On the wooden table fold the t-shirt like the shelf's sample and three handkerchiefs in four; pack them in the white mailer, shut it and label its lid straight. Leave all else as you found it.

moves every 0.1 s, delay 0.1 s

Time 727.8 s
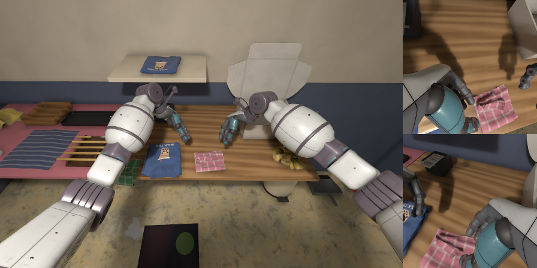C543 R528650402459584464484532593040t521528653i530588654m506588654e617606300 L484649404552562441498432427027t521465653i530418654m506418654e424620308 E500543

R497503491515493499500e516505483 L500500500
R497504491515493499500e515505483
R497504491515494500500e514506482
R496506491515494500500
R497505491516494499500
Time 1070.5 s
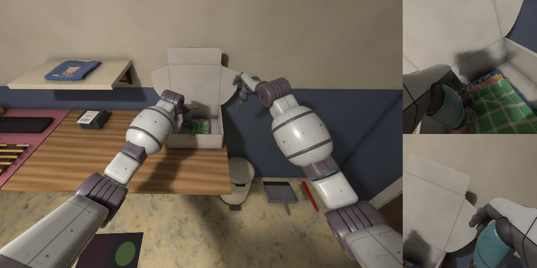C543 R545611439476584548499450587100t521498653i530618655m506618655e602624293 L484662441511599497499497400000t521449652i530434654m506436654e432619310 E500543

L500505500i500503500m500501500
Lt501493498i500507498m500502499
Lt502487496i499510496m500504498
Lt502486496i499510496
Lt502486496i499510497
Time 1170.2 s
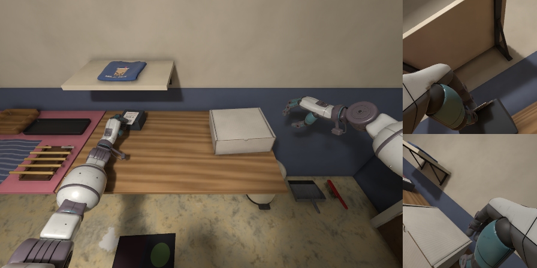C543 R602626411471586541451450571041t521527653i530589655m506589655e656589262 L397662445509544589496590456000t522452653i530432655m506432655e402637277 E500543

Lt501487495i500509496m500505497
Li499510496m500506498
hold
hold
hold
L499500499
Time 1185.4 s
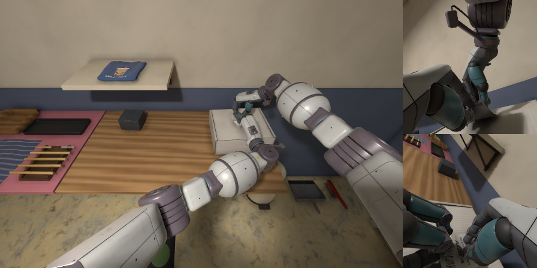C543 R553648447490599507418487556003t521546653i530570655m506570655e599587321 L555646428488551585534582455000t521450652i529435654m506434653e477622305 E500543

R500503500
R500502501
R500502501
R500503500
R500503500
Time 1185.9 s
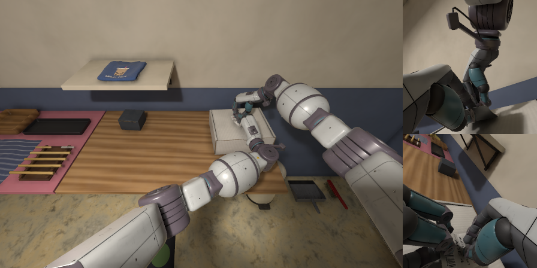C543 R553649447490599507418487556003t521547653i530570655m506570655e598587322 L555646428488551585534582455000t521450652i529435654m506434653e477622305 E500543

R500504500499501500500t501499500
R500504500
R500505500
R500500500
hold
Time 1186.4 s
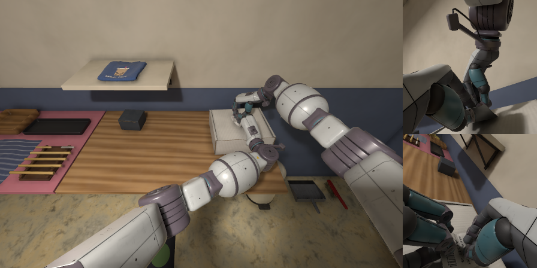C543 R553650447490599506419488557003t520547653i530570655m506570655e597587322 L555646428488551585534582455000t521450652i529435654m506434653e477622305 E500543

L500500501
Rt502498501
R500501500
hold
hold
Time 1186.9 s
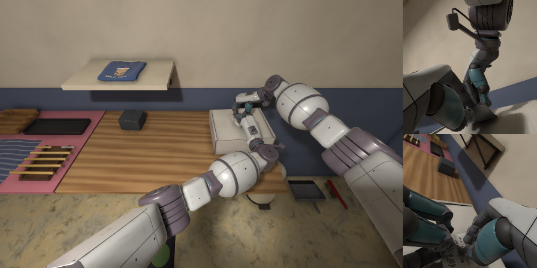C543 R552650447490599507419488557003t521547653i530570655m506570655e597587322 L555646428488551585534582455000t521450652i529435654m506434653e477622305 E500543

hold
R500502500
R500503500
hold
hold
hold
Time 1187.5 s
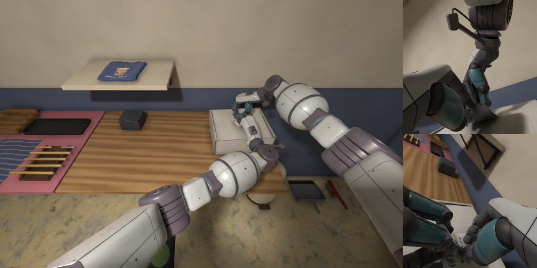C543 R552650447490599507419488557003t521547653i530570655m506570655e597587322 L555646429488551585534582455000t521450652i529435654m506434653e477622305 E500543

R500503500t501497501
hold
hold
Lt501496499i500504498m500501500
L500499501t500499500i500501500e497496505
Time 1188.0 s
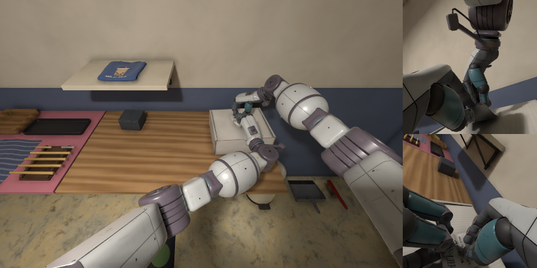C543 R552650447490599507419488557003t521547653i530570655m506570655e597587322 L555646428488551585534582455000t521450652i530435654m506434653e477622305 E500543

Lt500501500i500499500m500499500e496493507
Rt502497501 L500498501
Lt500501500i500499500m500498500e498495505
L501500499t500502500i500499500
L501499498t500504500i500496500m500496500e496494506
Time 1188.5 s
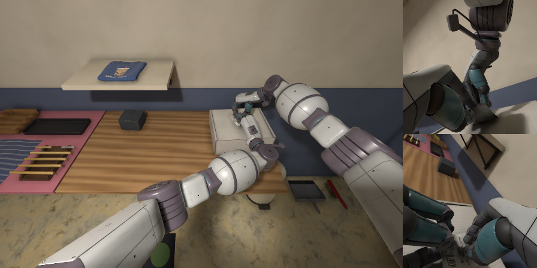C543 R552650447490599507419488557003t521546653i530570655m506570655e597587322 L555646428488551585534583455000t521452652i530434654m506433654e475620308 E500543

L501499497t500508500i500492500m500493500e495494506
L500498496t500508500e495495506
L500500494t500507501e495497504
Rt499498500 L501499492t500504500i500497501m500498501e495497504
L502498491e494497504
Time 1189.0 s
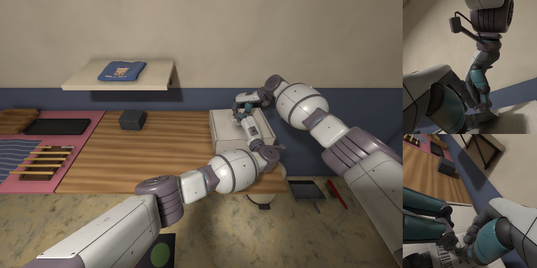C543 R552650447490599506419488557005t525545654i530570655m506570655e597587322 L555646426488551585534583455018t522464654i530426654m506426654e473617310 E500543

R500504500t497499500 L502499490e494498503
Rt496500500 L502499489t499498500e494498503
Rt495500500 L503498488e494498503
Rt495501500 L503498488t499496500e494498503
L502499488t499496499e494500502
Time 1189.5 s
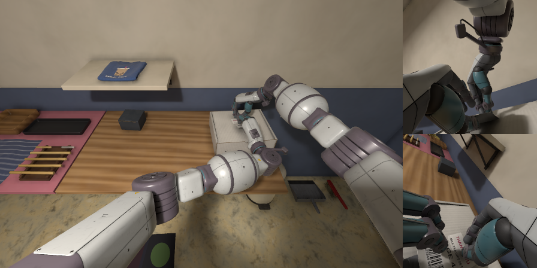C543 R552650447490599506419488557005t523545654i530570655m506570655e597587322 L556646421488551585534583455019t522464654i530424655m506425655e470616312 E500543

Rt495501499 L502498489t499495499
L502499492
Rt495500499 Lt499496499
Lt500497499
L500500500t500498499
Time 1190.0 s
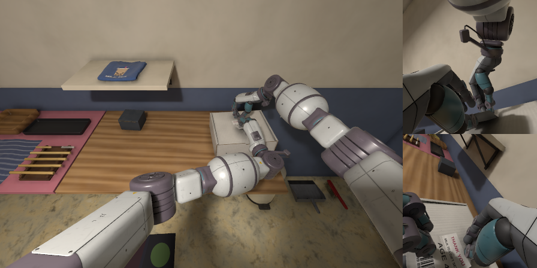C543 R552650447490599506419488557001t519548652i530570655m506570655e597587322 L556645418488551585534582455014t521460653i530424655m506425655e469616312 E500543

Rt500497501
Rt501496502
Lt500501500
Rt501496502
Rt502495502 L499501500
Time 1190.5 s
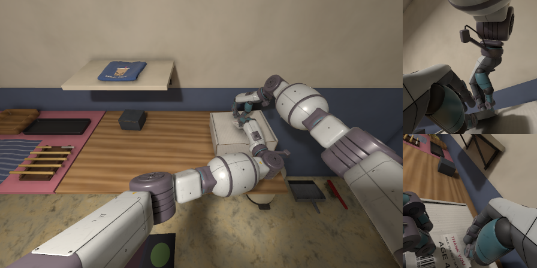C543 R552650447490599507419488557001t519548653i530570655m506570655e597587322 L556645418488551585534582455014t521459653i530424655m506425655e469616312 E500543

hold
Rt502494501 L498500501t500501501
Rt503494501 L498500501
L497500500
Rt503494502
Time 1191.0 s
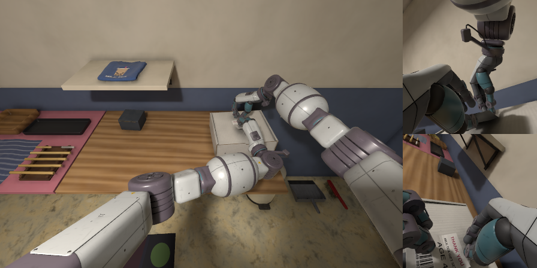C543 R552650447490599507419488557002t520548653i530570655m506570655e597587322 L555645418488551585534582455016t521461654i530424655m506425655e468617312 E500543

Rt503494502 L498500500
L497500500
Rt503493502 L496501500
Lt499500499
R500501501 L500500501t498499499
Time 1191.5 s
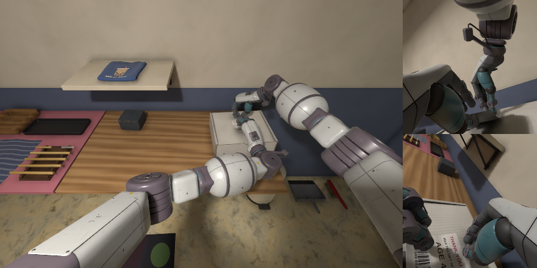C543 R552650447490599507419488557003t522547653i530570655m506570655e597587322 L554645418488551585534582455016t523461654i530424655m506425655e466617312 E500543

L501500501
R500501500 Lt499499500
hold
Rt500497500
Rt500498500 Lt500499500
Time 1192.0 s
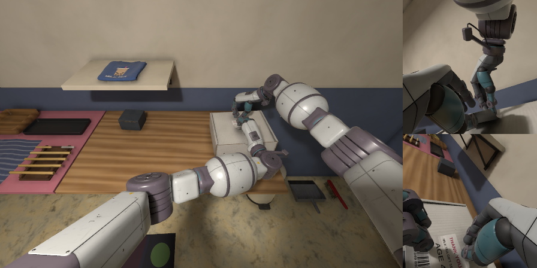C543 R552649447490599506419488557006t523543654i530570655m506570655e597587322 L554645418488551585534582455015t521460653i530424655m506425655e467617312 E500543

hold
Rt499499500 L499501500
Rt499500500
L498501500
Rt498501500 L498500500
